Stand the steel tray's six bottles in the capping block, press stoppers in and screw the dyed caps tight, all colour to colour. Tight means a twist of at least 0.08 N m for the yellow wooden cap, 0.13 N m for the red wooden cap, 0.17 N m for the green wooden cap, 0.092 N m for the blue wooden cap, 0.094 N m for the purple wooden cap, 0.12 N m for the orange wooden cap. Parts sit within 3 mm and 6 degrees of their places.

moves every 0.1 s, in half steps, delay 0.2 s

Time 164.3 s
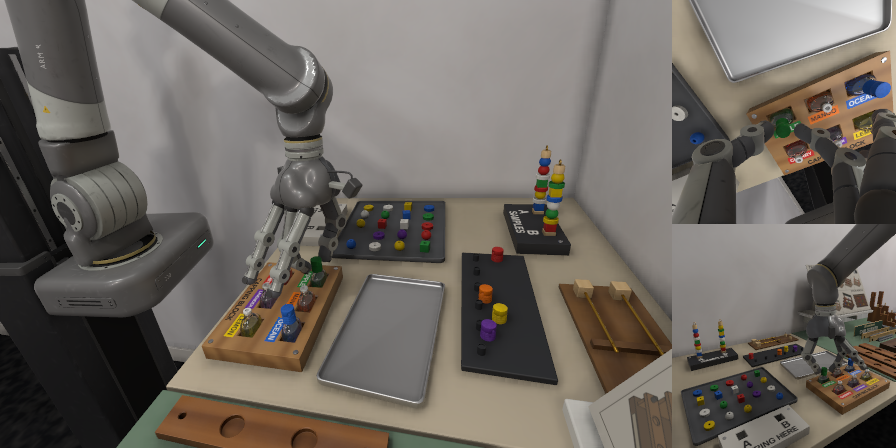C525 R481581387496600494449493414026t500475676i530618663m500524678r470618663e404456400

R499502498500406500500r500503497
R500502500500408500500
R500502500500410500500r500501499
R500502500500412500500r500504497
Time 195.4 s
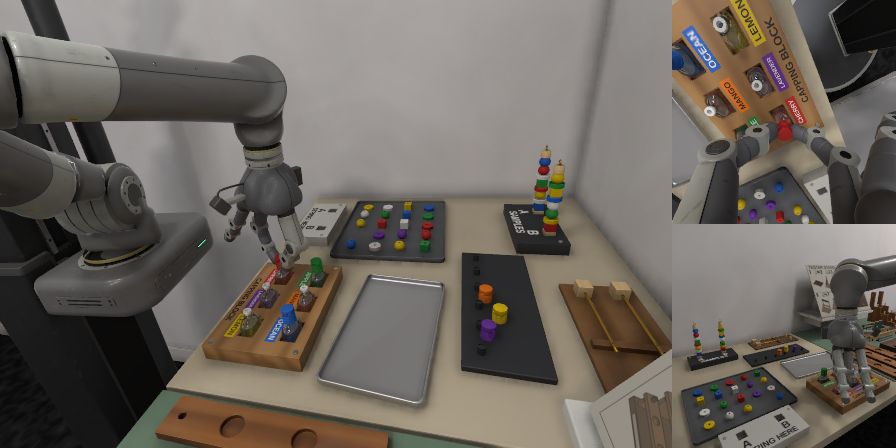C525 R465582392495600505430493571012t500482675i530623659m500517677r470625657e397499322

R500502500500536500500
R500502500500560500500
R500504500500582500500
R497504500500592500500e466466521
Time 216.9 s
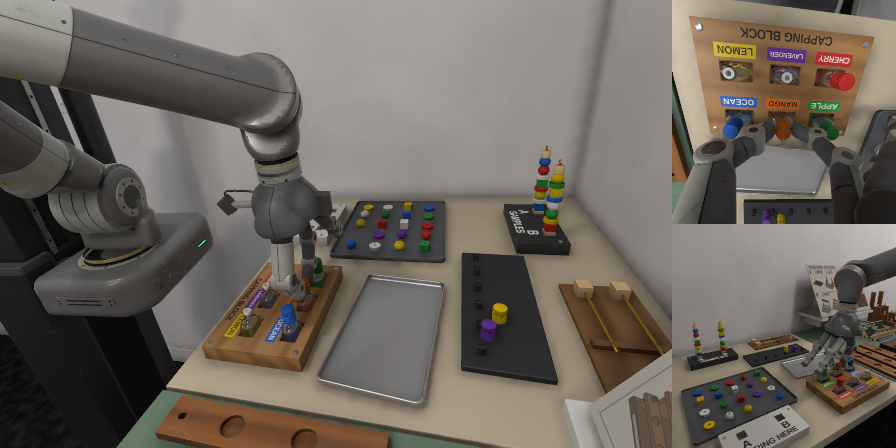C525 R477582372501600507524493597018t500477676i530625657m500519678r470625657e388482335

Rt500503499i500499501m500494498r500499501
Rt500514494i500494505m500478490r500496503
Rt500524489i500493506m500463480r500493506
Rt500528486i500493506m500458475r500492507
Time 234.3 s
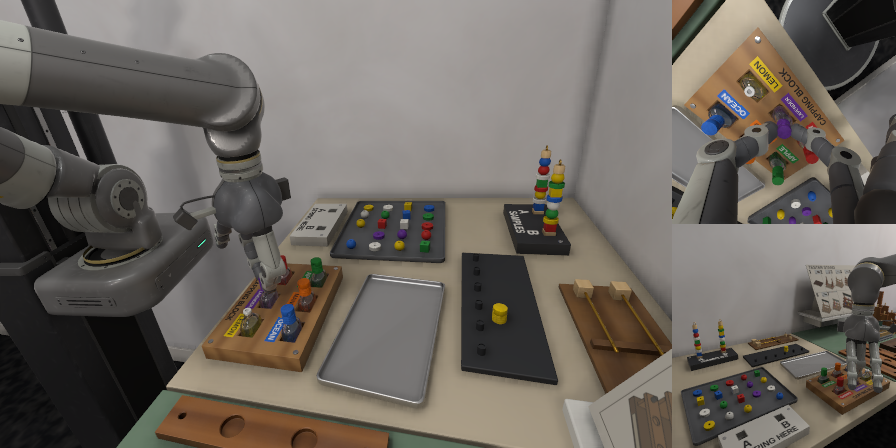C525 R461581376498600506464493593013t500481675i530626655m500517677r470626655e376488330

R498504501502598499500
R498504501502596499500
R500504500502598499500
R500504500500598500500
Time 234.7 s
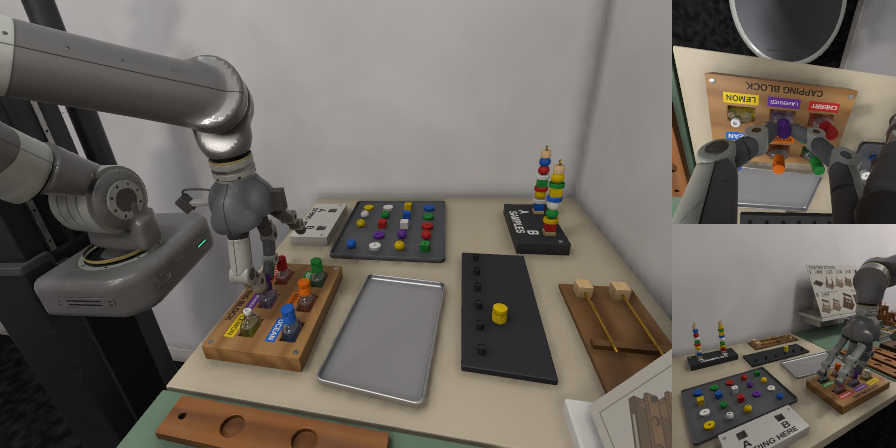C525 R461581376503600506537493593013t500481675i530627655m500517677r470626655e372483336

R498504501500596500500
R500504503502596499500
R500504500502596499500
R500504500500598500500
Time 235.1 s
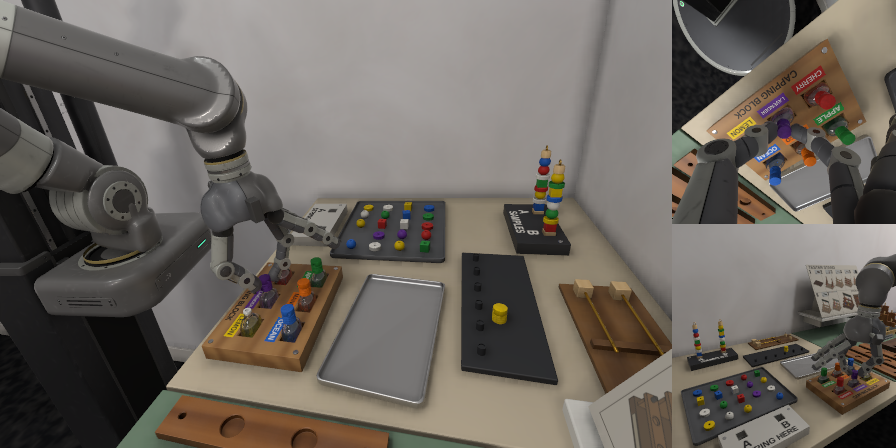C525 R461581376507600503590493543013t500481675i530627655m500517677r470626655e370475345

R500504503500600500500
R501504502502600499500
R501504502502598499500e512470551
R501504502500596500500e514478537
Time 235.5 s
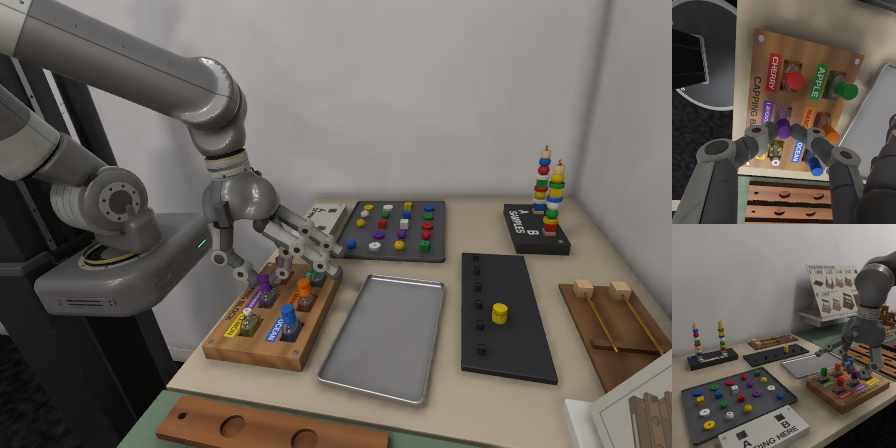C525 R461581376507600498595493469013t500481675i530627655m500517677r470626655e371467359

R503504500500596500500e515484529
R503504500502598499500e516484531
R503504500502600499500e517484532
R503504500500602500500e521484534
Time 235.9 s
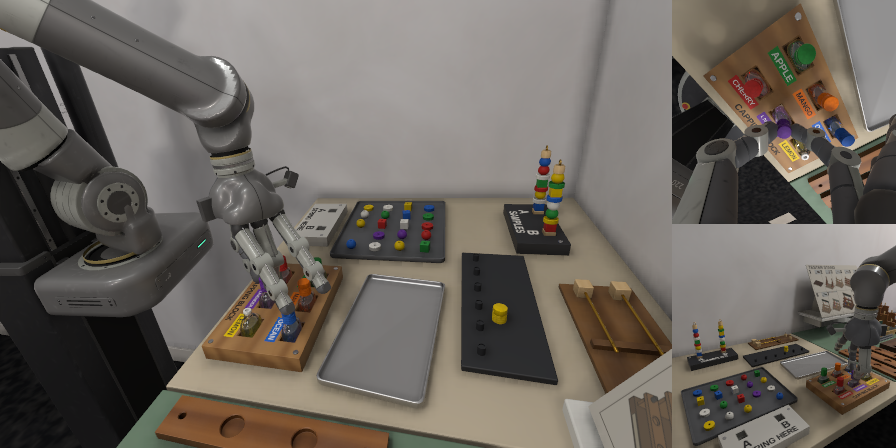C525 R461581376504600494549493413013t500481675i530627655m500517677r470626655e375462367

R503504500500602500500e522486536
R502504499500604500500e521486534
R502504499500606500500e520488533
R502504499500604500500e517494519
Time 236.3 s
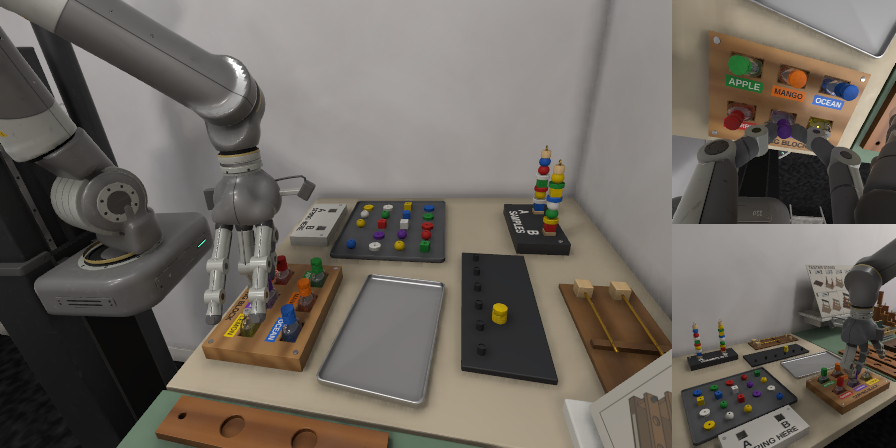C525 R461581376498600493472493404013t500481675i530627655m500517677r470626655e380458375

R502504499500596500500e510504490
R502504499500580500500e502510470
R502504499500556500500e497510470
R502504499500530500500e497506480
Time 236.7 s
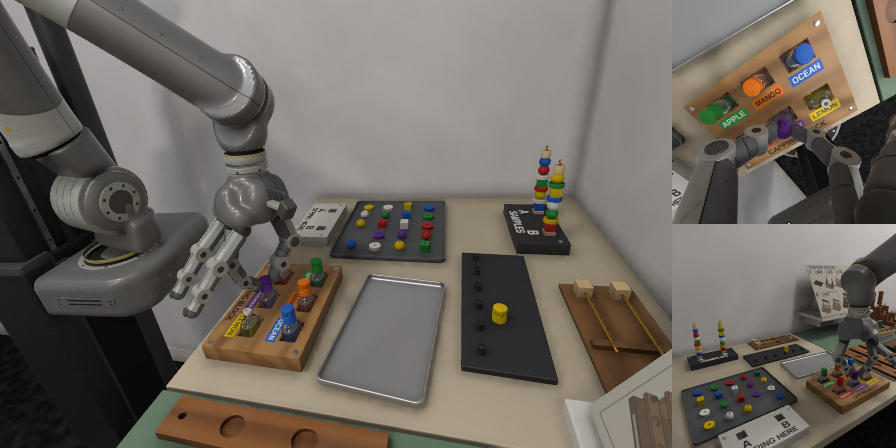C525 R461581376494600496416493447013t500481675i530627655m500517677r470626655e383458375

R500504500500512500500
hold
hold
hold
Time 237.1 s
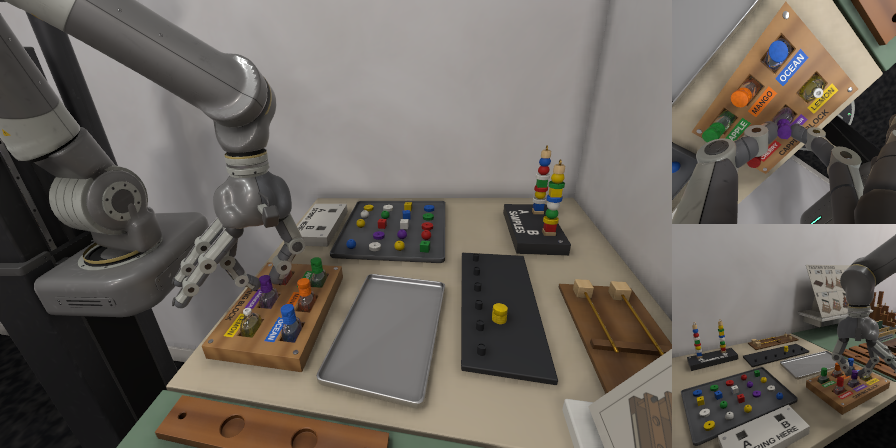C525 R461581376494600497409493460013t500481675i530627655m500517677r470626655e383459373

Rt500510496m500484494
R502502499t500504499m500494498
Rt500499500m500501500
R500500500500498500500t500498500m500502500
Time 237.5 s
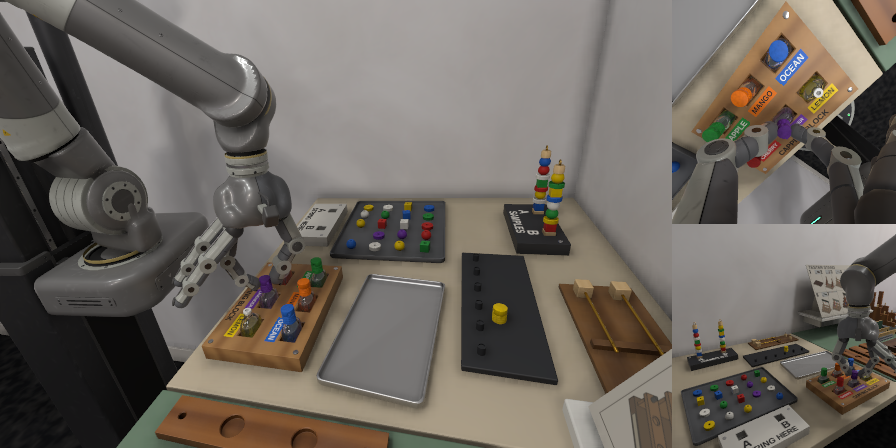C525 R461581376494600497409493459014t500481675i530627655m500518677r470626655e383459373

R500500500500486500500t500497500m500503500e490512470
R500502500500468500500t500497500e487522447
R500504500500442500500
R498504501500418500500t500498500m500502500
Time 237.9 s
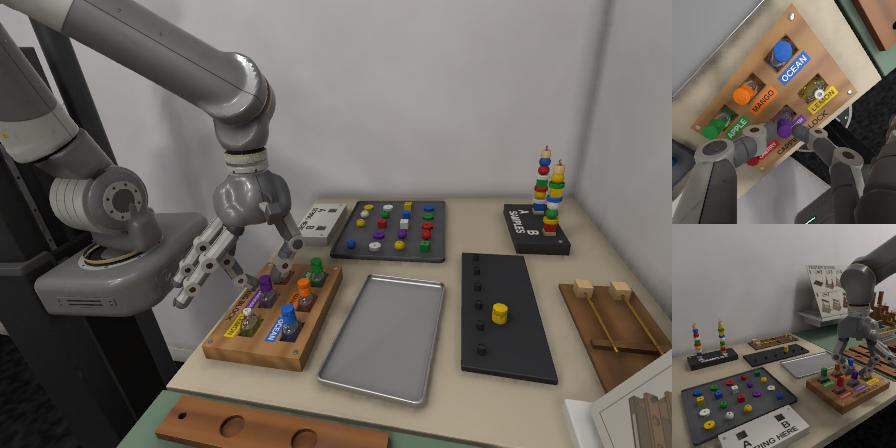C525 R461581376494600496415493449020t500478675i530627655m500521678r470626655e382461367

R498502501500402500500t500498500i500499501r500499501
R500502500500394500500t500498500m500502500
R500502500500392500500
R500504500500392500500t500498501i500499501r500499501
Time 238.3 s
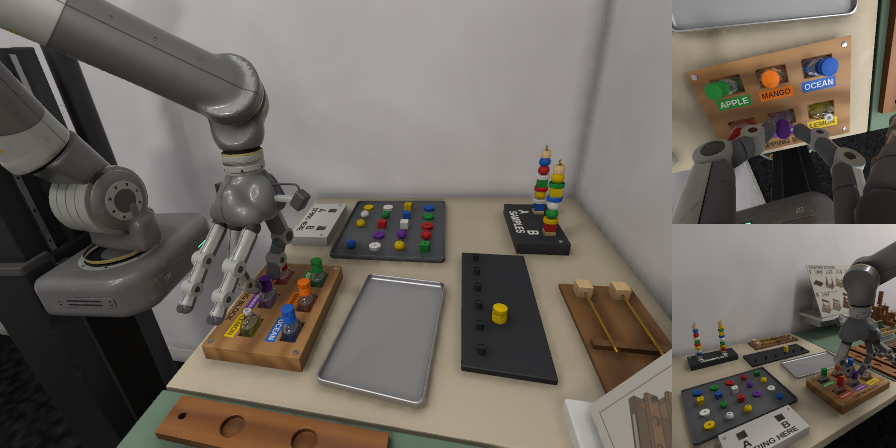C525 R461581376498600493469493405024t500476675i530626656m500523678r470626656e378467355

R497504500500394500500
R500502500500396500500e483540448
R500502500500400500500
R500502500500402500500
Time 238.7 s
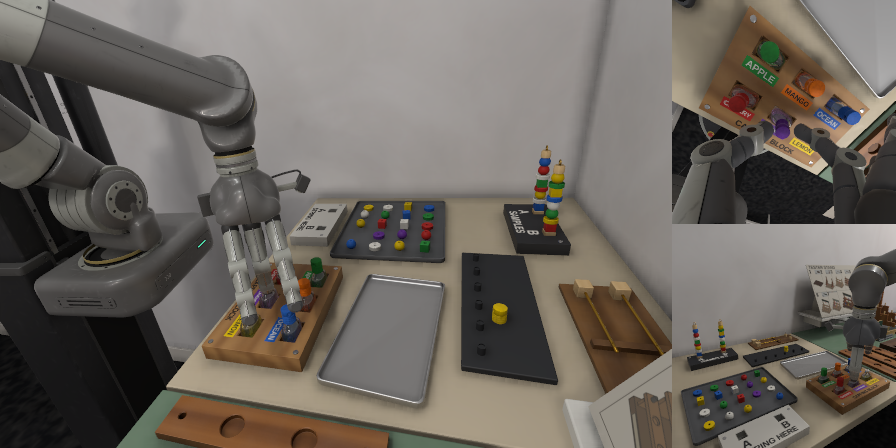C525 R461581376504600494548493413027t500474676i530625656m500523678r470625657e374476343

R500502500498402501500
R500502500498404501500
R500504500500406500500
R500502500500408500500
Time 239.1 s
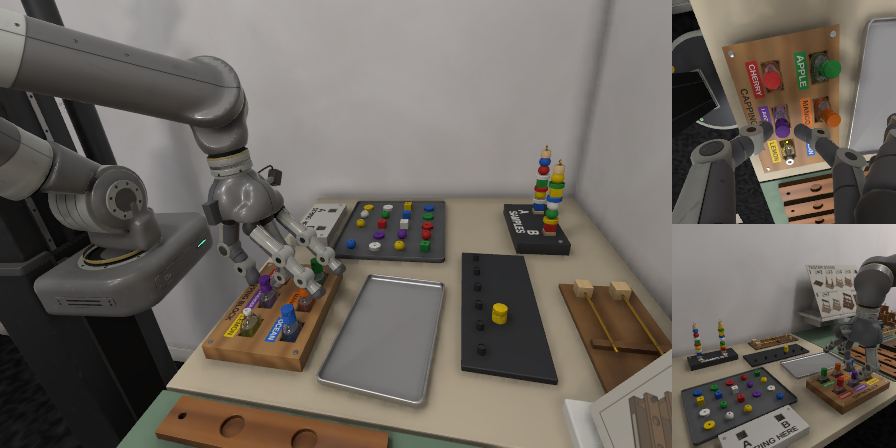C525 R461581376507600498595493469027t500473676i530625656m500523678r470625657e372484335

R500502500500410500500e497536470
R502502499500410500500
R500502497500410500500
R500502500498410501500e511534471
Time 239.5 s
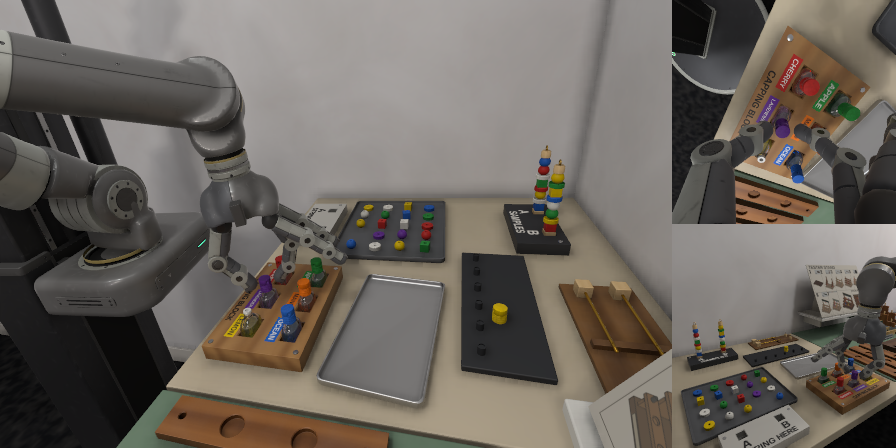C525 R461581376507600503592493538027t500473676i530625656m500523678r470625657e371492328

R501504502500410500500e522566450
R502504499500410500500e525568453
R502502499500410500500
R500502503497410500500e518508494
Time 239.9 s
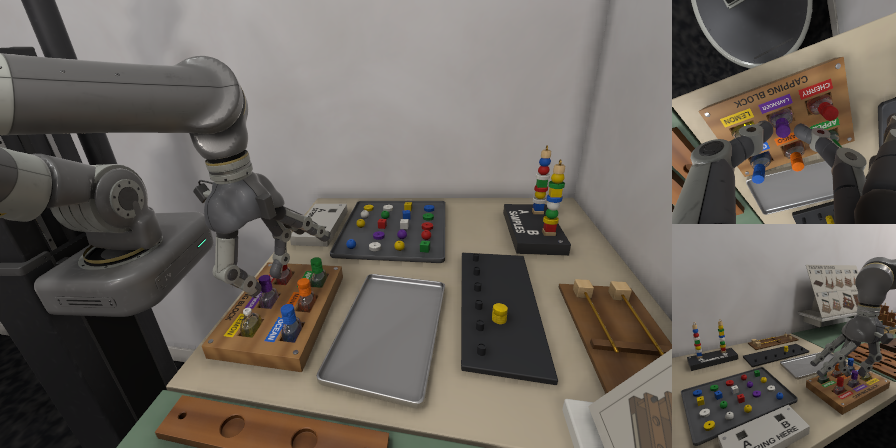C525 R461581376504600507546492588027t500473676i530625656m500523678r470625657e375504320

R501502502497408500500
R502504499500410500500
R500502500500428500500
R498502501500452500500e510498500
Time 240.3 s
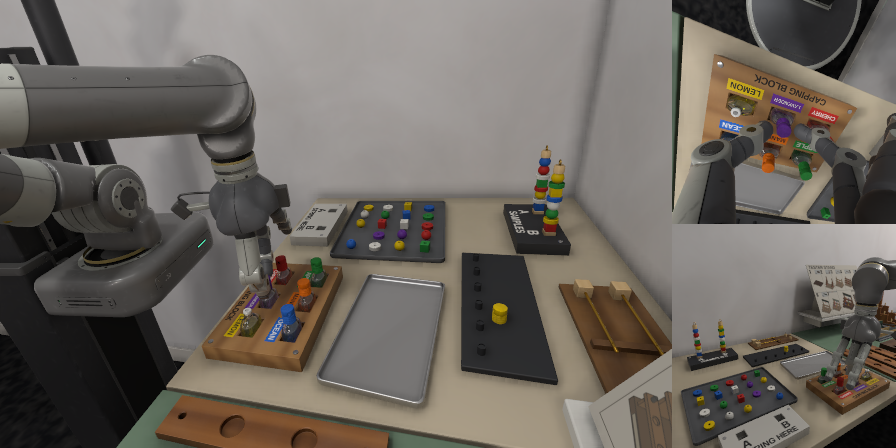C525 R461581376499600507479493597027t500473676i530625656m500523678r470625657e379505318

R500502500498476501500
hold
hold
hold
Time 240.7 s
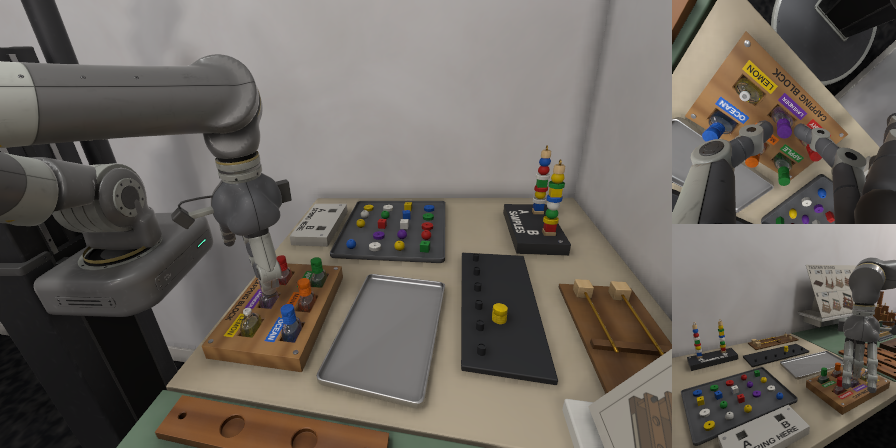C525 R461581376497600506457493590027t500473676i530625656m500523678r470625657e380505318

Rt500506500m500496501
R500502503
Rm500496500
Rt500506500m500494500
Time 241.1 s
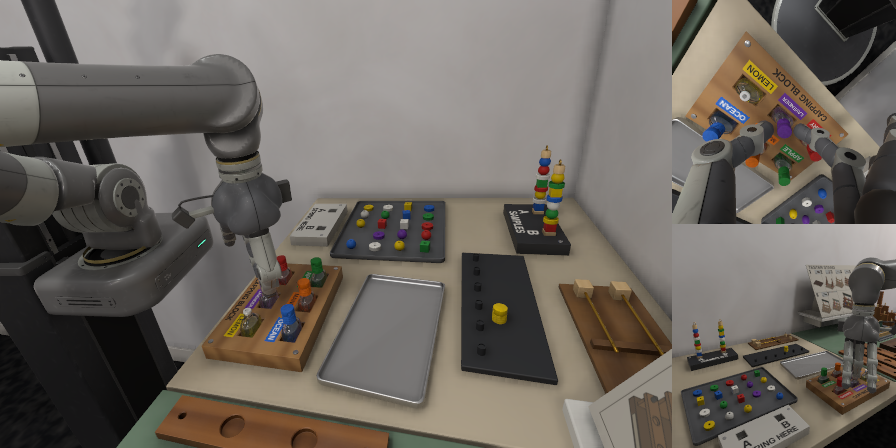C525 R461581376497600506458493590021t500477676i530625656m500521678r470625657e381505318

Rt500503500m500494500
Rt500503499i500499501m500495499
Rt500513494i500495505m500481491r500495504
Rt500522489i500493506m500468482r500493506
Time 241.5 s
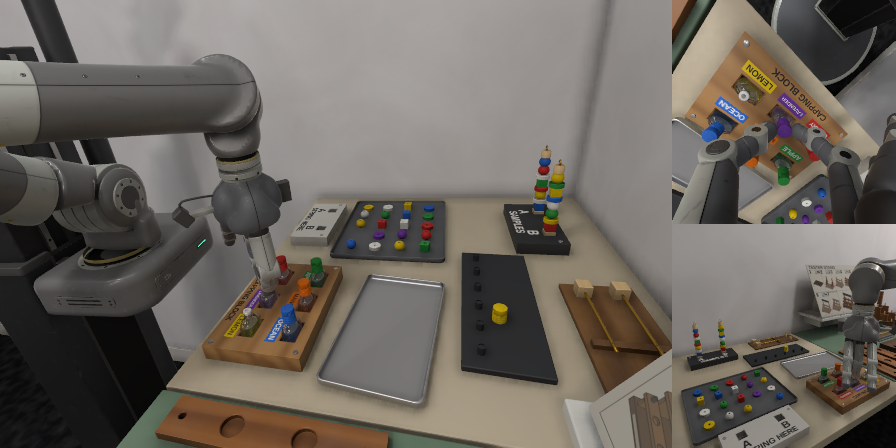C525 R461581376497600506458493590016t500479677i530625657m500519679r470625657e381505319

Rt500526487i500493506m500462478r500493506
Ri500492506m500464480r500492506
Rt500525488i500492506m500463480r500492506
Rt500521491i500492506m500468484r500492506
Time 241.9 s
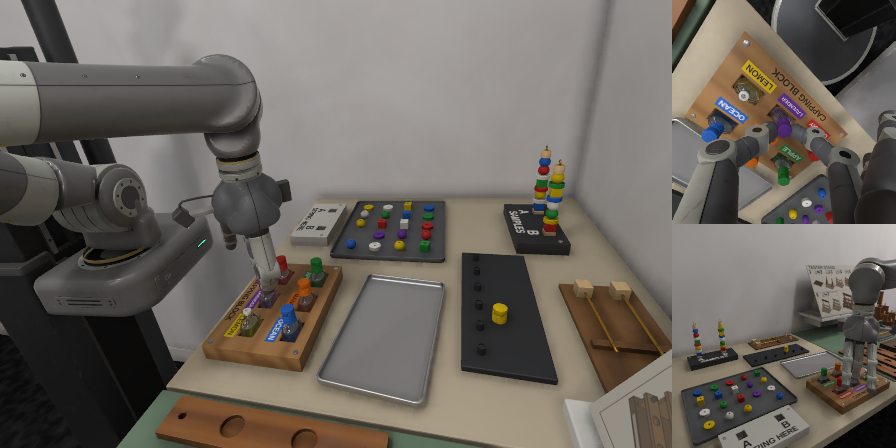C525 R461581376497600506458493590012t500481675i530617663m500517677r470617663e381505318

Rt500516494i500492505m500476489r500492505
Rt500511496i500492505m500483493r500492505
Ri500492505r500492505
Rt500506498i500499501m500492497r500499501
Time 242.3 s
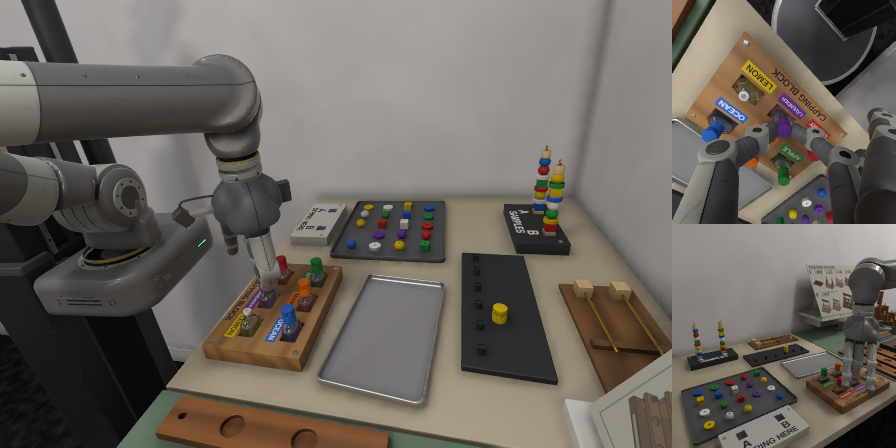C525 R461581376497600506458493590013t500481675i530607670m500517678r470607670e381505318

R500500500t500500499i500505497m500499500r500505497
Rt500499500m500501500
R500500500t500497500m500502500
R500500500500494500500t500497500m500503500
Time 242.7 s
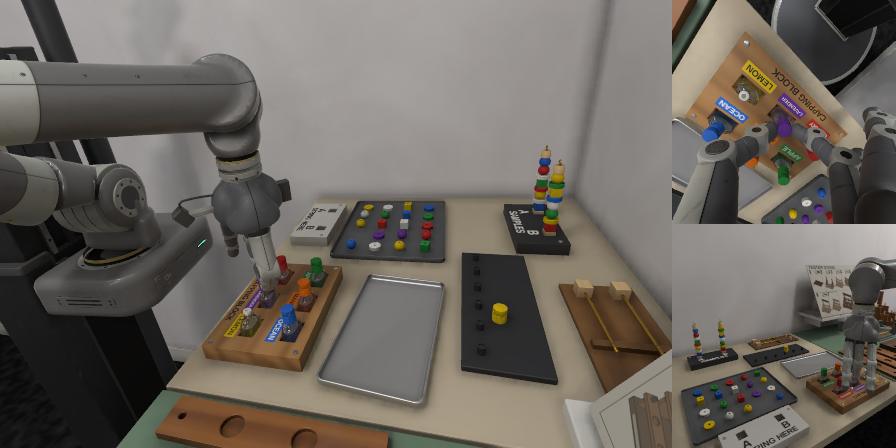C525 R461581376497600506458493590016t500480675i530608670m500519678r470608669e380504319

R500502500500486500500t500495500i500505496m500504500r500505496
R501504502500482500500i500510493r500510493
R500506500500480500500i500511491r500511492
R500504500500484500500i500509492r500510493
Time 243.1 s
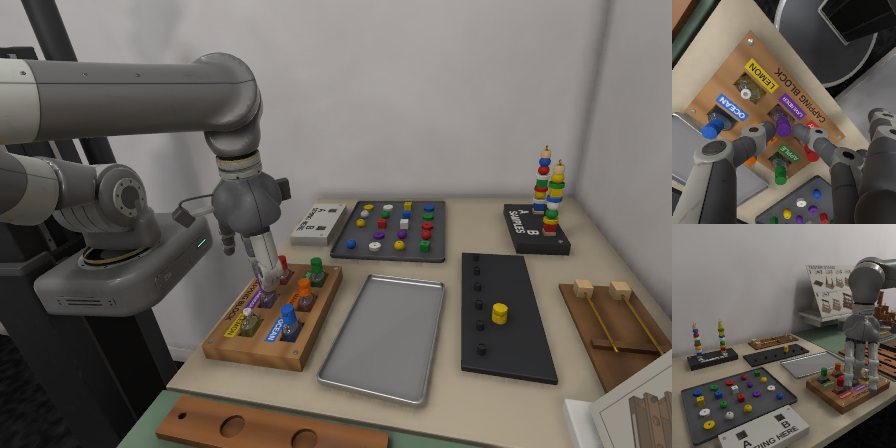C525 R461581376496600506450493586024t500476676i530614666m500523678r470614665e381504319

Ri500505496r500506495
Ri500503497
hold
Ri500505496r500502498
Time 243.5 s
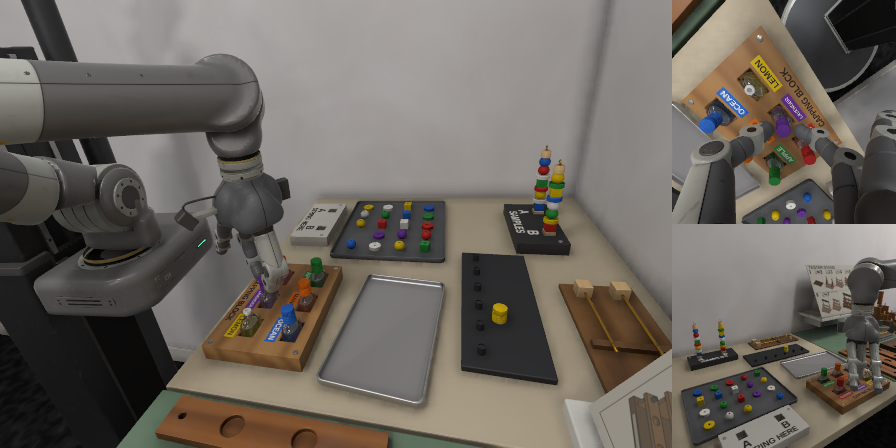C525 R461581376496600506444493582026t500474676i530619662m500524678r470623659e381504319

Ri500509492
Ri500509492r500503497
Rt500502500i500504496m500497500r500502498
Rt500504500m500494500
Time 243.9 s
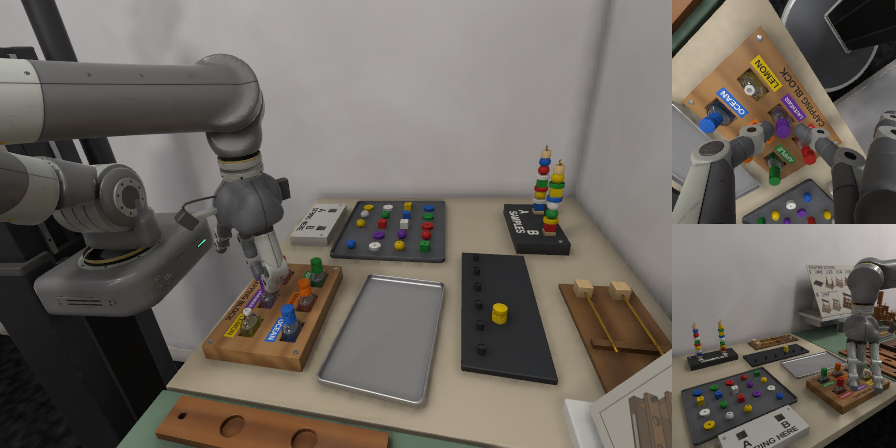C525 R461581376496600506444493583026t500474676i530623658m500524678r470622659e381504319

hold
Rt500504501i500503497m500494500r500503497
Rt500504500m500494499
Rt500502499m500496498
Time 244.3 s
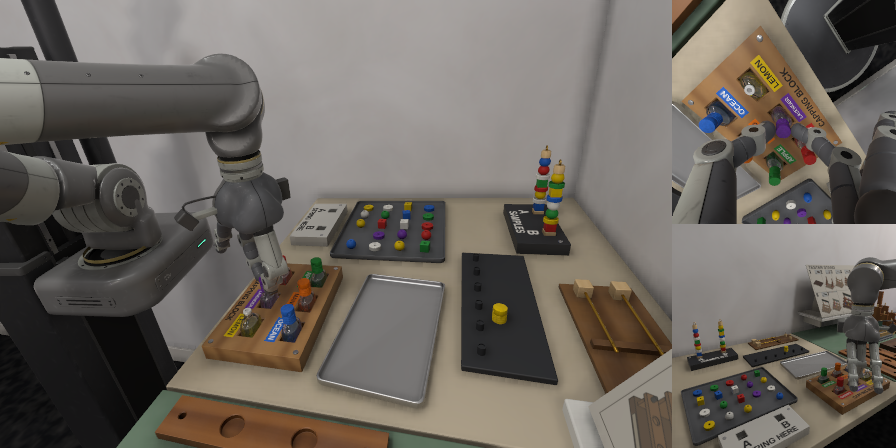C525 R461581376496600506444493583018t500477676i530620661m500518679r470621660e381504319

Rt500512495i500502498m500481492r500501499
Rt500521490i500498502m500468483r500497502
Rt500525488i500494505m500462479r500494505
Ri500493505r500493505
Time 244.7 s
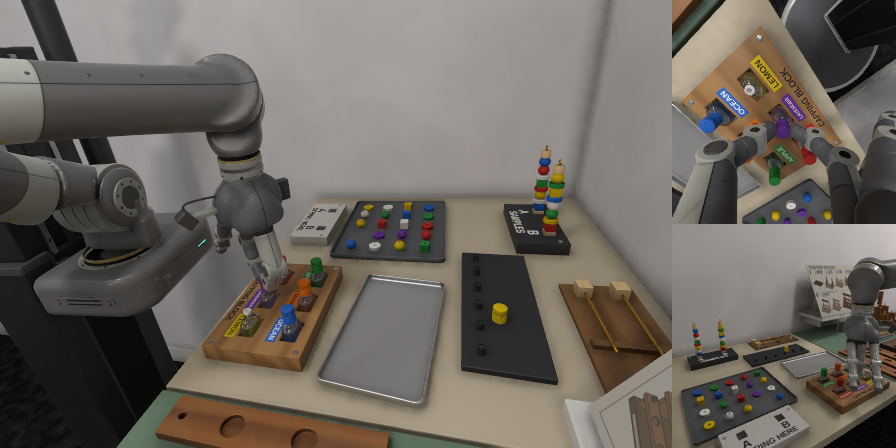C525 R461581376496600506444493583013t500479675i530619662m500516678r470619662e381504319

Rt500524489i500492506r500495504
Ri500494504r500495503
Ri500494504r500494504
hold
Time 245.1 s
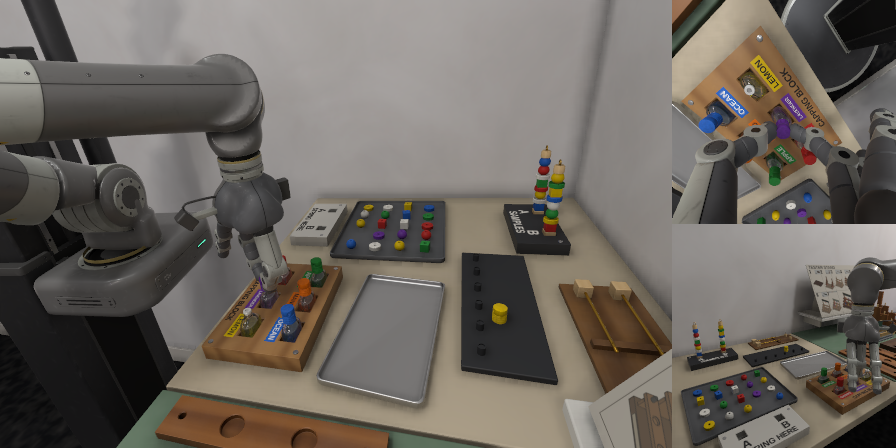C525 R461581376496600506444493583012t500480675i530611668m500516677r470611668e381504319

Ri500495503r500494503
Ri500508494r500508494
Ri500512491r500513491
Ri500513491r500514490
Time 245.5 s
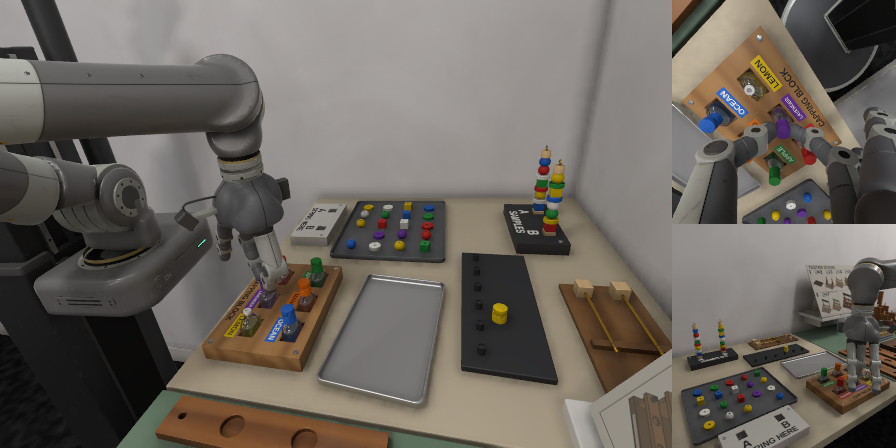C525 R461581376496600506444493583012t500480675i530607671m500516677r470605671e381504319

Ri500513490r500512490
Ri500510492r500506495
hold
hold
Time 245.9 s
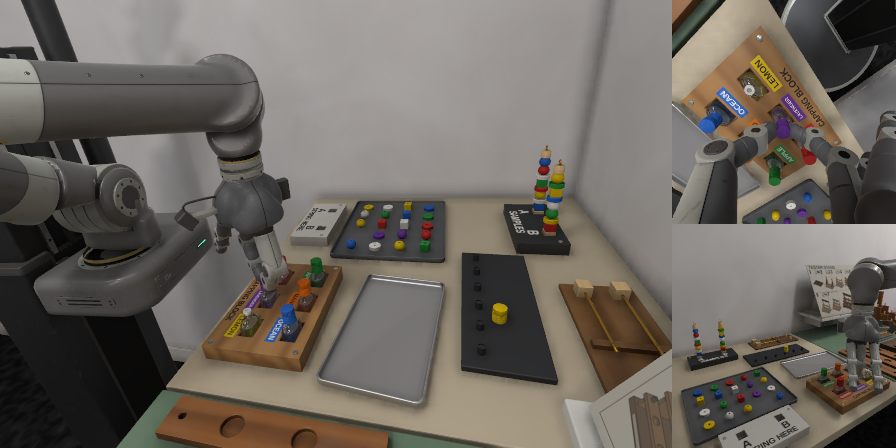C525 R461581376496600506444493583012t500480675i530624658m500516677r470619662e381504319

hold
hold
hold
R499502498500516500500
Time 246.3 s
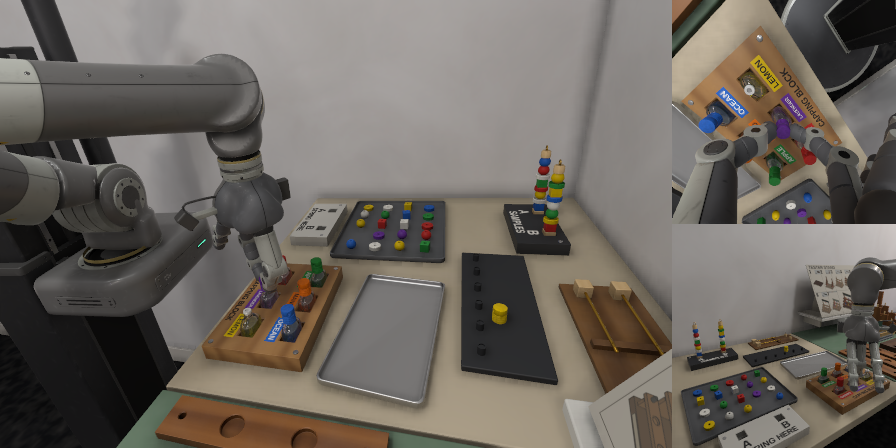C525 R461581376496600506444493583012t500480675i530626655m500516677r470623658e381504319

R499504498500534500500e490508497
R500504500502558499500
R500502500500580500500
R499502498500590500500e481498502
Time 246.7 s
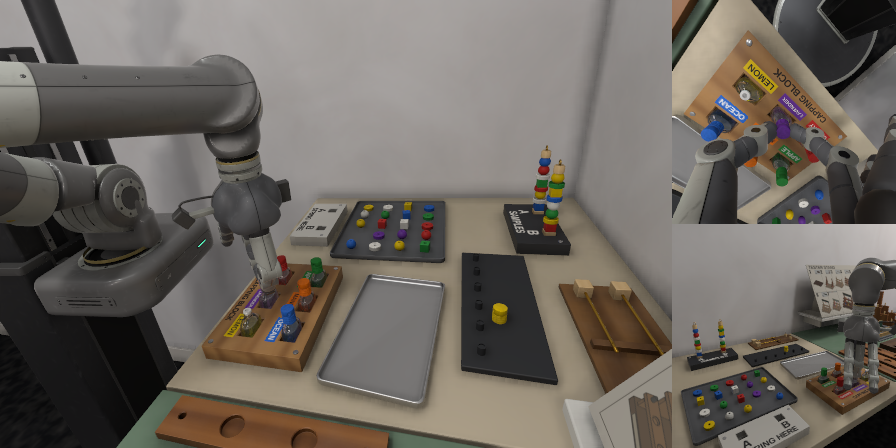C525 R461581376498600507467493594012t500480675i530626655m500516677r470623658e380506318

R497504500500594500500
R499504498502592499500
R498504501500590500500e484496505
R498504501500590500500
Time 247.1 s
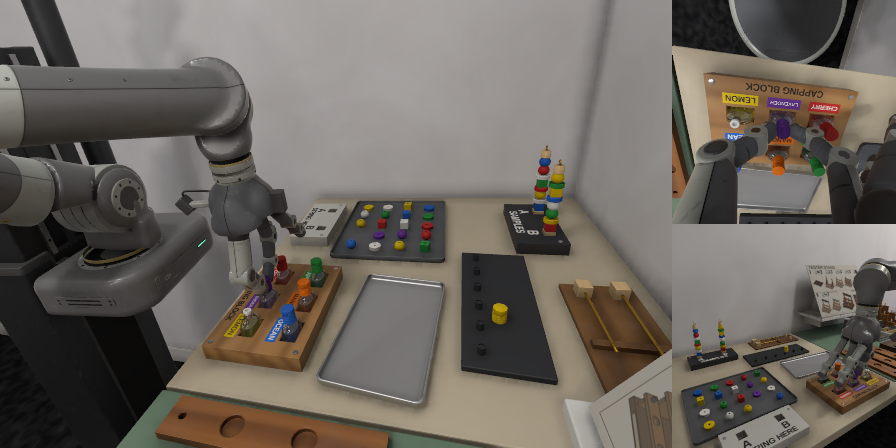C525 R461581376503600507536493593012t500480675i530626655m500516677r470623658e376505319

R498504501500590500500
R498504501500588500500e495488506
R498504501503588500500
R498504501503590500500
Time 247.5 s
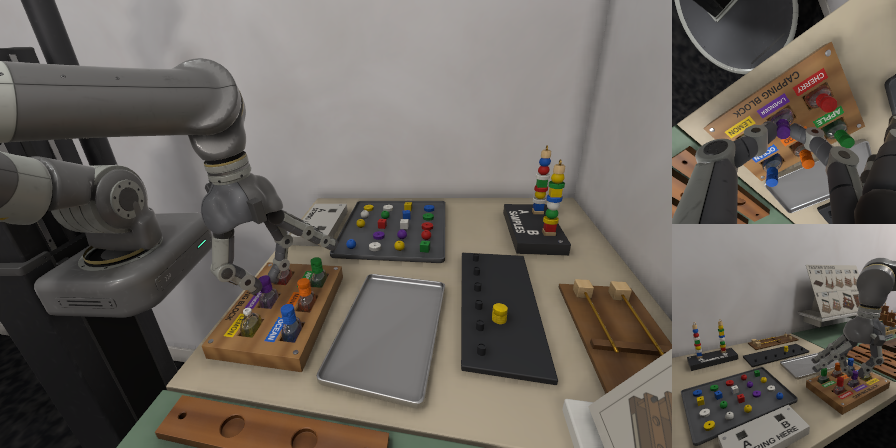C525 R461581376507600503587493549012t500480675i530626655m500516677r470623658e374502321

R498504501500590500500
R500506503500588500500e507478512
R500506503500590500500
R501506502501592502500
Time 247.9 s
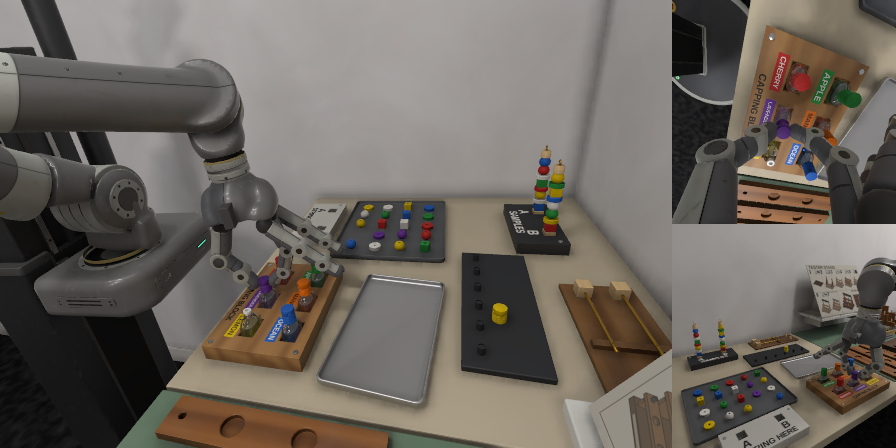C525 R461582376508600499598492483012t500480675i530626655m500516677r470623658e374498323

R500506503501592502500e513480513
R501506502500592500500
R501506502500592500500
R501506502500590500500e514482512
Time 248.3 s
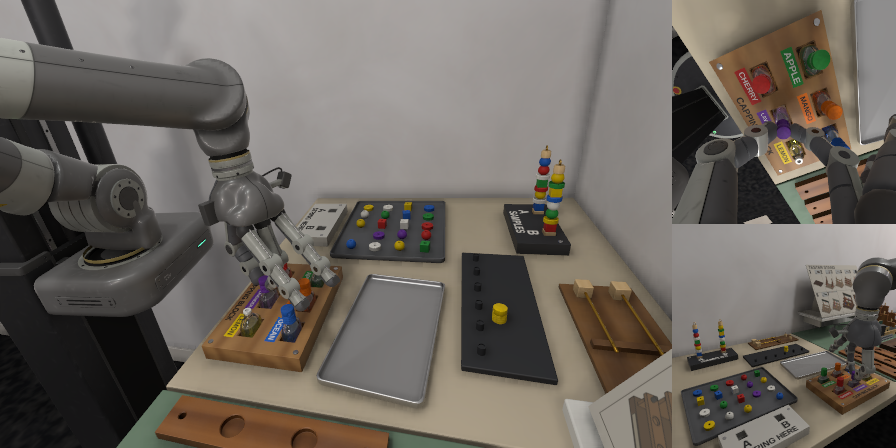C525 R461582376505600495564493423012t500480675i530626655m500516677r470623658e377493326

R501508502502584499500
R501508502502574499500
R501506502501564502500
R501506502501558502500
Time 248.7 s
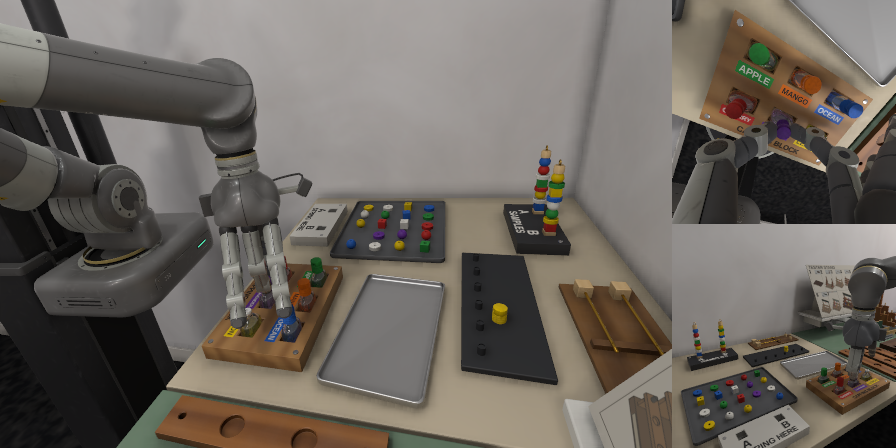C525 R461582376501600493505493400012t500480675i530626655m500516677r470623658e380489329

R501506502500556500500
R501506502500554500500e506494505
R501506502501550502500
R502506499502546499500
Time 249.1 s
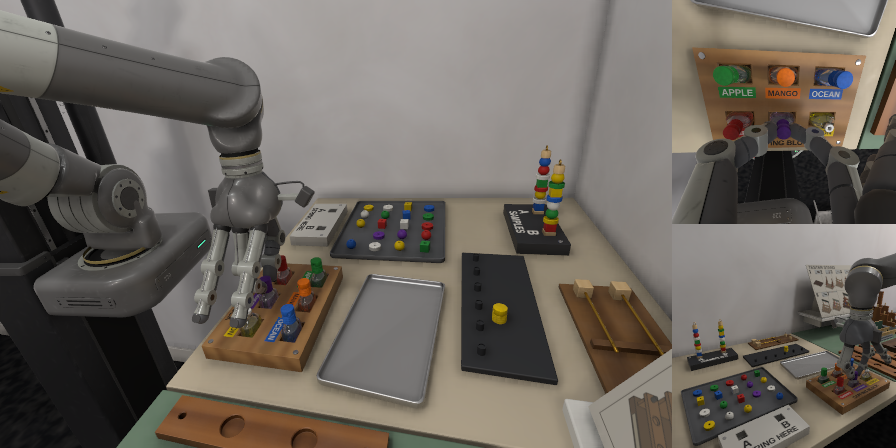C525 R461582376498600493463493408013t500480675i530626655m500516677r470623658e382486332

R503506500500542500500
R501506502500536500500
R503506500500526500500
R500506500500514500500
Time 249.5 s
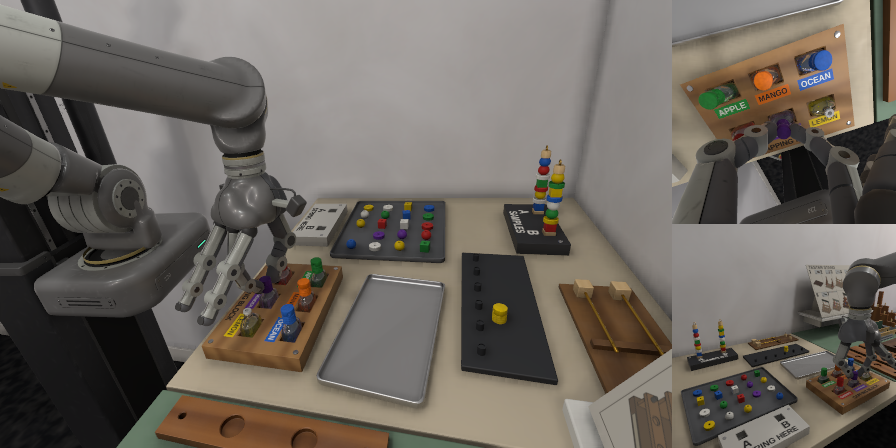C525 R461582376496600494435493424012t500481674i530626655m500516677r470623658e382485333

R500506500500500500500
R500504500502484499500
R500502500502470499500e498512491
R501502502500466500500
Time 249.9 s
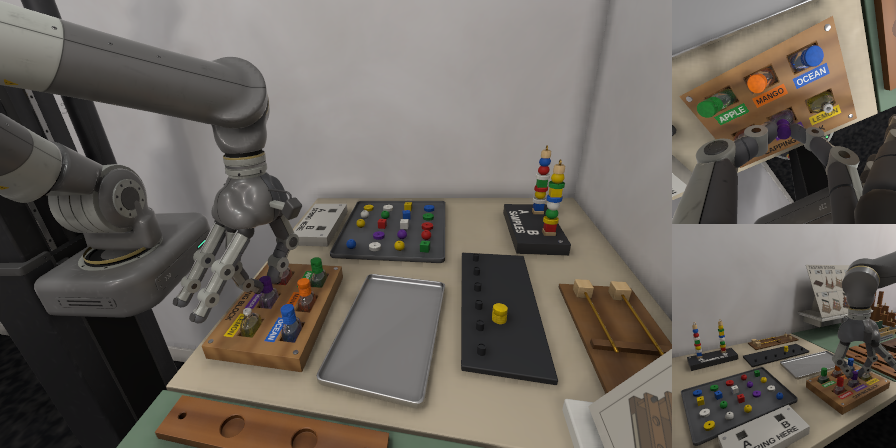C525 R461582376496600495435493424012t500481674i530626655m500516677r470623658e382484333

R503502500500470500500
R501502502500482500500
R500502500
hold
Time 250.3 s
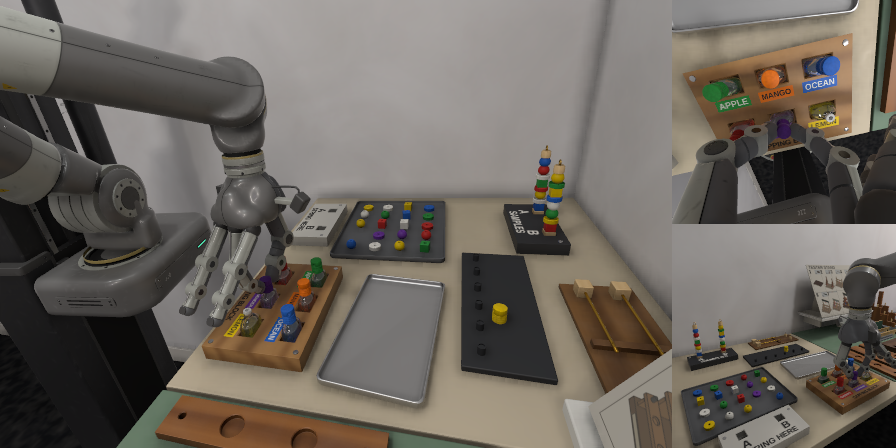C525 R461582376497600494451493413012t500481674i530626655m500516677r470623658e382486332

hold
hold
hold
hold
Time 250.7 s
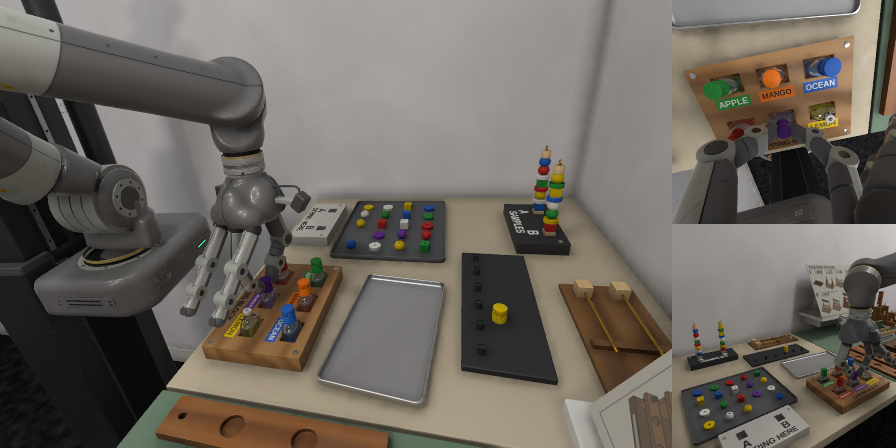C525 R461582376497600494452493413012t500481674i530626655m500516677r470623658e382486332

Rt500522490m500464481r500503497
Rt500511496m500482493r500502498
R500500500t500499500m500499500r500499500
Rt500498500m500501500
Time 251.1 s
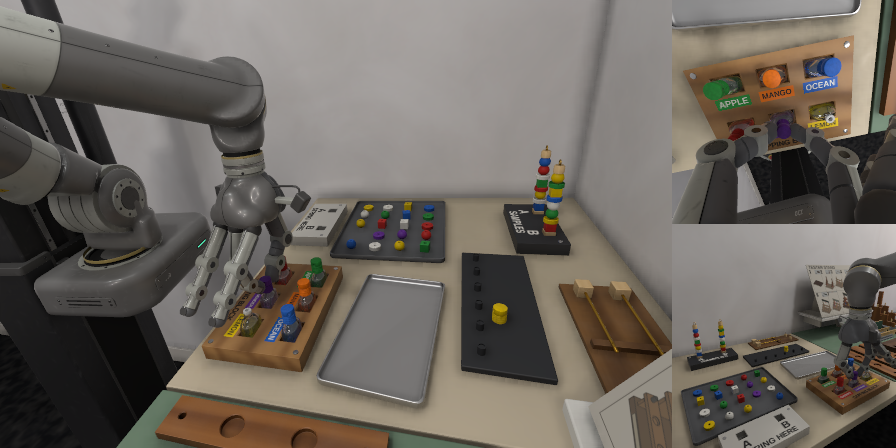C525 R461582376497600494452493413013t500480675i530626655m500516678r470624658e382486332

R500500500t500497500m500502500r500501499
Rt500497499m500503499
R500498500
R503490500500498500500t500498500r500504497
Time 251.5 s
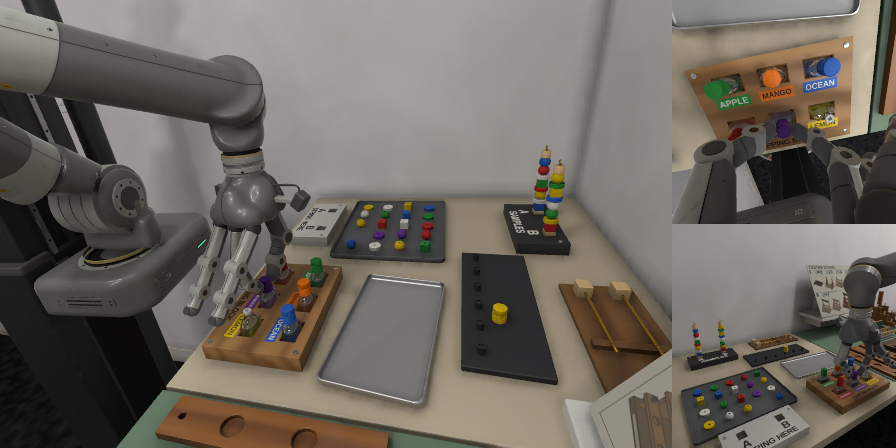C525 R461581376497600494452493413019t500477675i530626655m500519678r470620662e381486332

R507482500500492500500t500499501i500499501m500503500
R524476495500472500500t500499501r500503497
R544476489500450500500t500499501m500503500r500502498e526502498
R566486485500428500500i500499501e546508490
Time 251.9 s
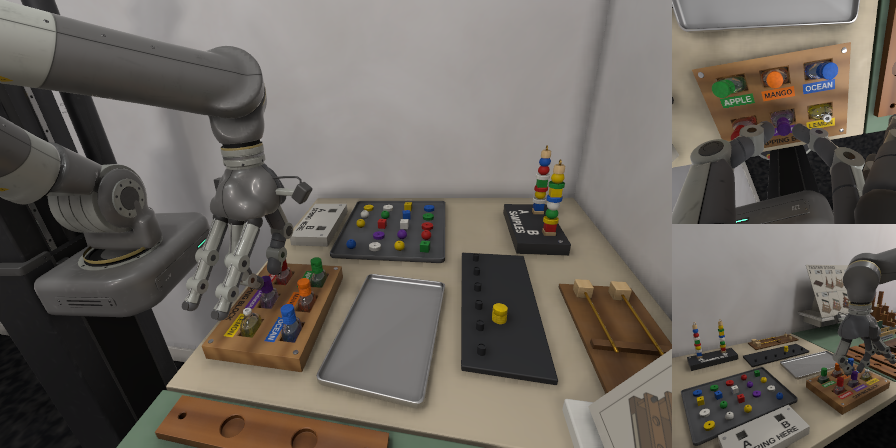C525 R463577376498600494461493408024t500475675i530626656m500522678r470623659e382485333

R578496483500414500500e556510490
R582500482500410500500r500501499e557512492
R582502482499408498500t500499500e557516492
R579502482499410498500e552518493
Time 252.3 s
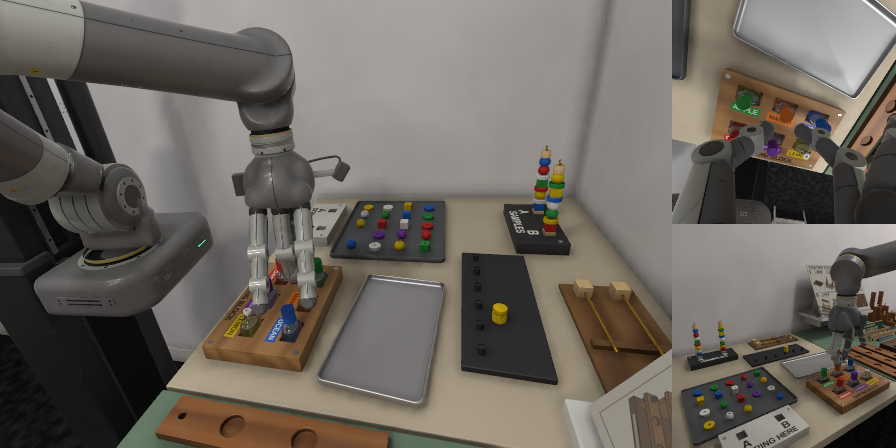C525 R480575372501600494521494402026t500474676i530625657m500524678r470624657e393487331

R578502480499414498500e551518494
R577502482499416498500e548520494
R575502483499418498500e548520496
R573504484499418498500e549520498
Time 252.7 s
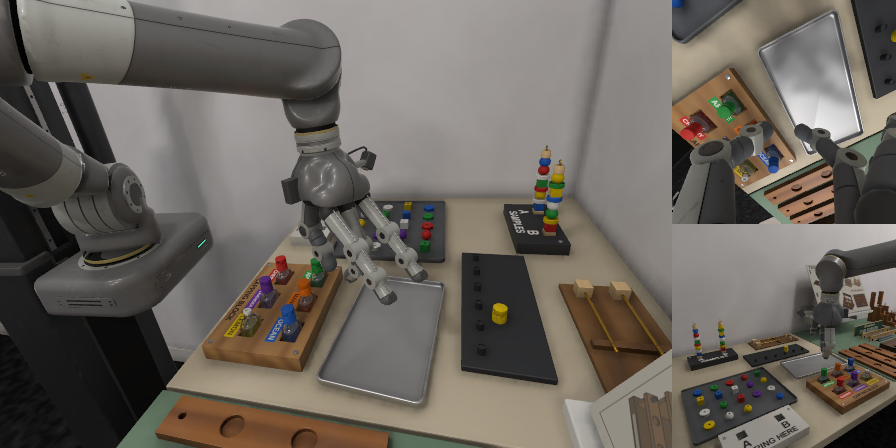C525 R497575368505600496577493437027t500474676i530625657m500524678r470625657e405492329

R572502482500418497500e547520499
R572502482500420497500e547520502
R571502484499422498500e552522505
R569502485499422498500e553520510
